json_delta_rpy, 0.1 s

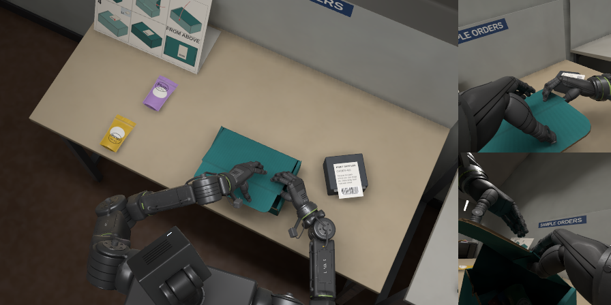R 480 -89 167, 27 85 -45, 67 16 72, 4, tips 11 31 104, 17 47 104, 4 49 105, -10 49 102, -23 47 92. L 440 -43 221, 1 -45 -89, -97 20 -11, 81, tips 15 8 104, 18 -85 106, 3 -87 106, -10 -87 102, -23 -86 87. Base. Camera -64 -164 1927, 32 12 -94, 30 -95 -3

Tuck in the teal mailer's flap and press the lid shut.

{"right": {"grip": 0.00, "thumb": {"thumb_x": 1.1, "thumb_y": 2.5, "thumb_z": -1.7}, "little": {"little_x": -0.4, "little_y": -1.7, "little_z": -0.8}}, "left": {"position": {"x": 1.9, "y": -0.7, "z": -8.7}, "rotation": {"roll": 0.9, "pitch": -1.7, "yaw": -0.3}}}
